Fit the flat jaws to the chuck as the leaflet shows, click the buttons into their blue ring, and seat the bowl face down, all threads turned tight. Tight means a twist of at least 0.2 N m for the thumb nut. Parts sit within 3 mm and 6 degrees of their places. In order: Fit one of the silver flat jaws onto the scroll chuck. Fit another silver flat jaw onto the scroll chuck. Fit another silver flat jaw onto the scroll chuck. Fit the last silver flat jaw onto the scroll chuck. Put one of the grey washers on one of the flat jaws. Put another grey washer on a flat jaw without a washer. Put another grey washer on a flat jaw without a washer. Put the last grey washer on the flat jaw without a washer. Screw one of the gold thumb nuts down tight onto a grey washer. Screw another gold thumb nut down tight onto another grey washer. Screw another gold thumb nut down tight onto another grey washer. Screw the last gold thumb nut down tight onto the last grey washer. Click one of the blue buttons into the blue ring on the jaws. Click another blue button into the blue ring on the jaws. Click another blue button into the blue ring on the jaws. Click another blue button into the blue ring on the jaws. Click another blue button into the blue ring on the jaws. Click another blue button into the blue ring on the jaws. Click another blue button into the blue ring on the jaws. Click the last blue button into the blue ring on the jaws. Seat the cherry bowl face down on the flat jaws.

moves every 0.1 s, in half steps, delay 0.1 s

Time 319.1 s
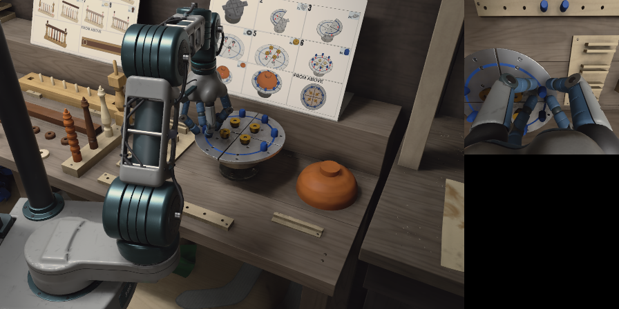C536 R483661500500600500469500595033t500475657i525500657m500527657r474500657e469580431

Rm500498500
R500494500
R500476500502498498500
R493462493
R468466468504500499500
R445484445
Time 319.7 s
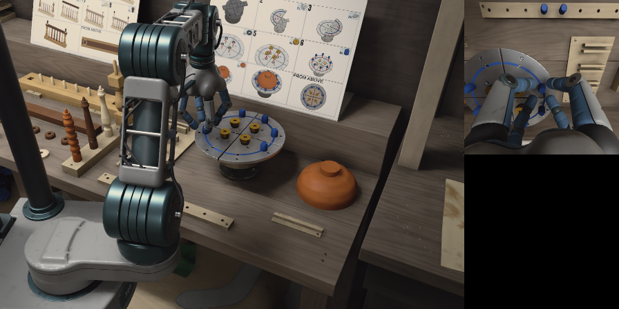C536 R482655499500600501468499595032t500475657i526500657m500525657r475500658e468579429

R429512426500500500500
R421538423494500501500
R421556423
R427564426
R432572431
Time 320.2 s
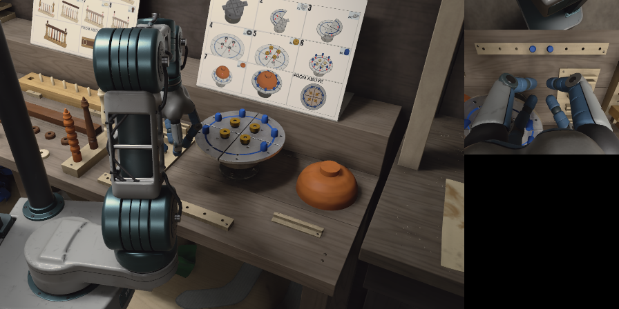C536 R463663480501600500469500595032t500475657i526500657m500525657r475500658e462574413

R439576440
R457576458
R477568475
R491556489
R496540498500500502500
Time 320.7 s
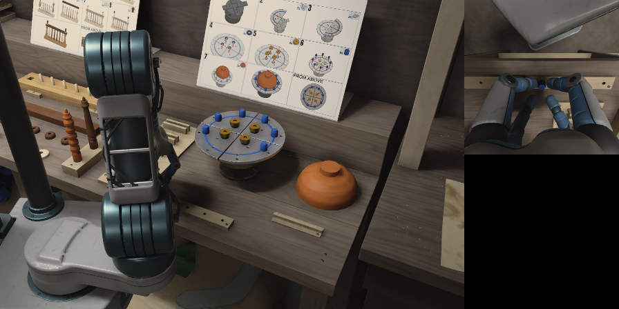C536 R452682469501600500469500595032t500475657i526500657m500525657r475500658e459574410

R500522500
hold
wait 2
Rt500501500i499500500r502500500
Rt500505500i495500500m500496500r505500500
Rr505500500
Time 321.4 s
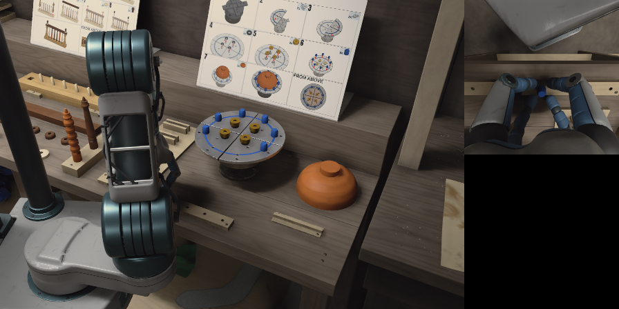C536 R452686468500600500469500595032t500475657i526500657m500525657r475500658e458575413

Rt500505500i495500500m500496500r505500500
Rt500505500i495500500m500496500r505500500
Rt500505500i495500500m500496500r505500500
Rt500505500i495500500m500496500r505500500
Rt500505500i495500500m500496500r506500500
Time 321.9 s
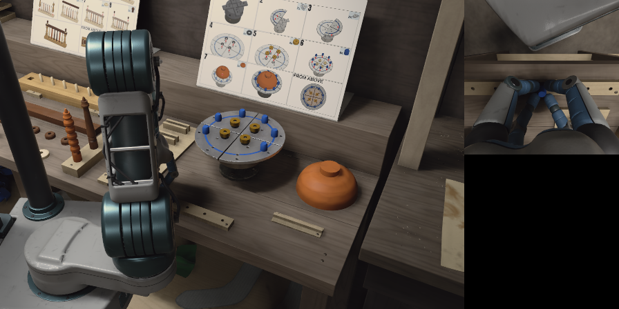C536 R452686468500600500469500595018t500483657i519500658m500520657r482500658e458575413

Rt500499500i500500499m500496501r501500500
Rt500504497i493500496m500495497r507500496
Rt500510494i484500491m500487492r515500491
Rt500515492i477500487m500480487r523500486
Rt500515492i477500487m500479487
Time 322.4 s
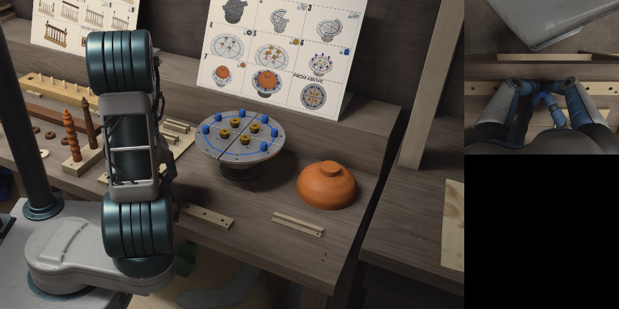C536 R452686468500600500469500595013t500485657i517500657m500517657r485500658e458575413

R500486500m500480489r522500487
R504466502
R523444511
R550426522t500514493
R573418531
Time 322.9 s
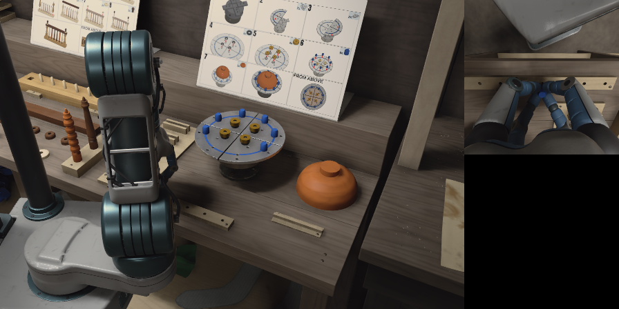C536 R453680469500600500469500595012t500485657i516500657m500516656r485500657e459574410

R584416535
R592420540500500500500
R595426542
R594444540502500498500
R588468537
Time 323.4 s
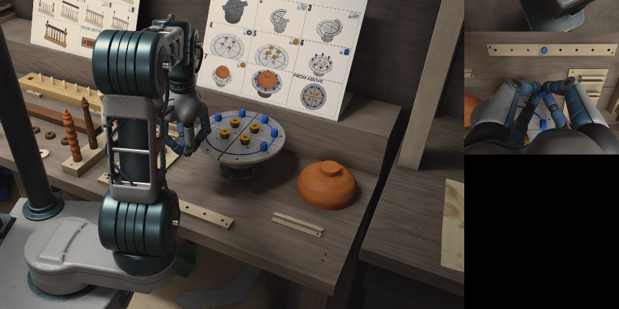C536 R475658479499600501469499595012t500485657i516500657m500516656r485500657e464574410

R563498528
R530524514498500500500
R507528505
R500516500
R500504500
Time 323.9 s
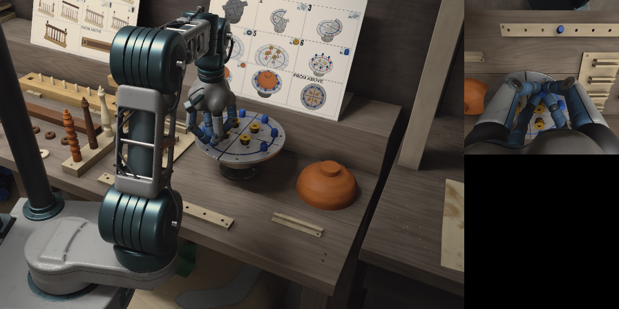C536 R488658485499600500469500595012t500485657i516500657m500516656r485500657e468576417

hold
hold
hold
R500504498498500500500
R502508498
R502510498
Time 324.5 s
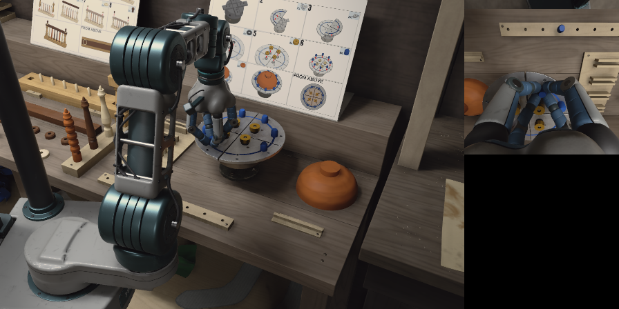C536 R488659485500600500469500595012t500485657i516500657m500516656r485500657e468576418

R500510498
R500510500
R500508500
R500500500
R500496500
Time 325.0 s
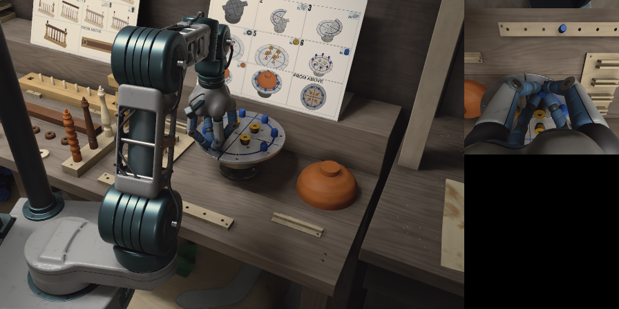C536 R488661485500600500469500595012t500485657i516500657m500516656r485500657e468576418

hold
hold
R500500500
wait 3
Rt500511494i482499491m500483491r518499490
R500498500t500504498i493500497m500494497r507500497
R500496500t500499500i501500500m500501500r499500500
R500494500t500497500i503500500m500503500r497500500
Rt500495500i505500500m500505500r495500500
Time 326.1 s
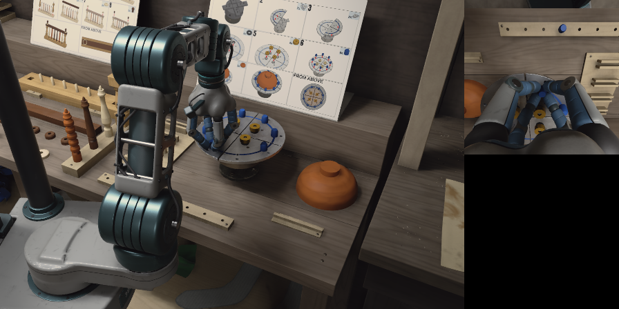C536 R488661485500600500469500595015t500484657i518500658m500518657r483500658e468576418

Rt500491500i508500499m500509500r491500499
Ri506500500m500506501r492500500
Rr495500500
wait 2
R500498498
R500484498
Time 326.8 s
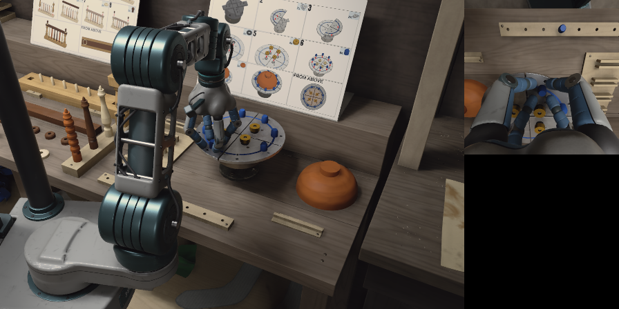C536 R488660485500600500469500595032t500474657i525500657m500526658r475500657e468576418

R496468498502500498500
R478458483508500497500
R454462462512500498500
R435490443504500501500
R423526438492500503500
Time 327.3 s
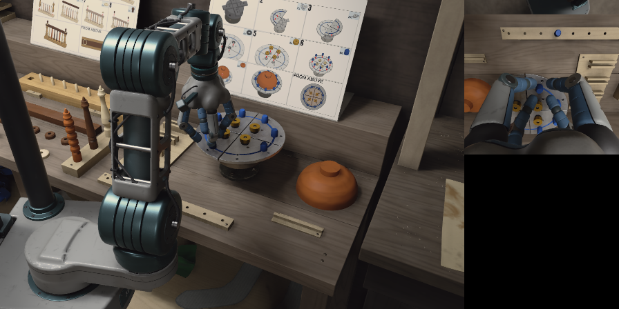C536 R484653481501600505469496595032t500474657i525500657m500526658r475500657e465573409

R425556442488500502500
R430572445
R444584453
R456592464
R474586479
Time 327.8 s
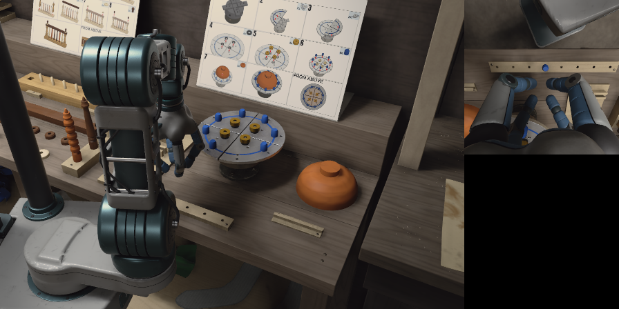C536 R466667466501600500469500595032t500474657i525500657m500526658r475500657e461572400

R487572488
R497554496
R498542500
R500524500
hold
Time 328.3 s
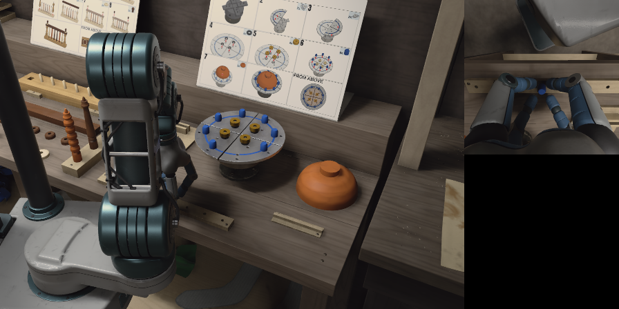C536 R462685463500600500469501595032t500474657i525500657m500526658r475500657e461574408

hold
Rt500504500i495500500m500495500r505500500
hold
Rt500505500i495500500m500494500r505500500
Rt500505500i495500500m500494500r505500500
